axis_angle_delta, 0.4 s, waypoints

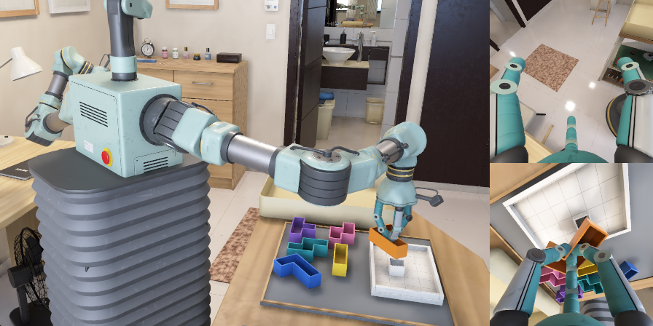R 396 -576 102, 0 0 -100, -95 30 0, 0, tips 0 -10 146, 6 4 146, -6 4 146. L 312 539 272, 75 -34 -56, -15 -92 35, 142, tips 0 82 147, 71 -41 147, -71 -41 147. Base. Camera -563 -1094 655, 63 69 -34, 74 -67 2

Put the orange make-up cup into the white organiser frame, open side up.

right position: 4.6 -0.1 -0.9; rotation: -0.01 0.00 -1.00 36.2; gripper: 0.4; thumb: 0.0 1.6 -0.9; index: -1.4 -1.3 -1.1; middle: 1.4 -1.3 -1.1
left position: 0.0 0.0 0.0; rotation: -0.17 -0.98 -0.03 0.1
base: 0.0 0.0 0.0
